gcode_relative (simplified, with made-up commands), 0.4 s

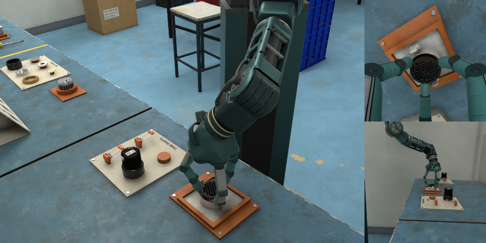R 362 -207 46, -1 0 -100, 36 93 0, 49, tips 0 -32 153, 29 16 153, -28 16 153. Base. Camera 889 -272 555, -84 1 -54, 5 100 -5

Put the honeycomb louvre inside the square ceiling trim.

G91 G1 X-5.0 Y-7.3 Z21.7 A-4.5 B-5.0 C2.4 S56.2
M100 (thumb) 0.0 -4.2 0.3
M100 (index) 3.6 1.6 0.3
M100 (middle) -4.5 2.3 0.3
